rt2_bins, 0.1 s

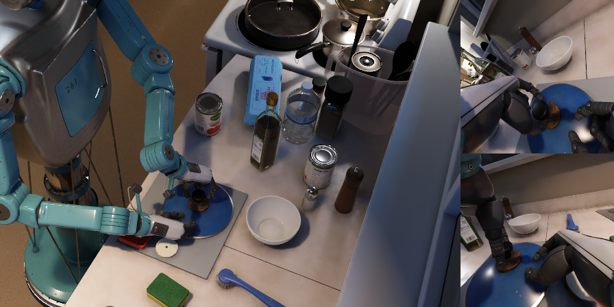R 479 -145 38, 18 76 -62, 97 -22 0, 9, tips 18 29 124, 16 63 124, 7 44 73. L 490 -83 79, 0 0 -100, -75 -67 0, 23, tips 2 -22 124, 28 -76 126, 6 -43 69. Camera 814 -1000 1448, -16 61 -77, 94 33 6

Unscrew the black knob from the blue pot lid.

0 128 128 128 128 128 128 217 128 128 128 128 128 128 128 128 128 128 128 128 128 128 128 231 129 126 128 127 129 128 128 128 128
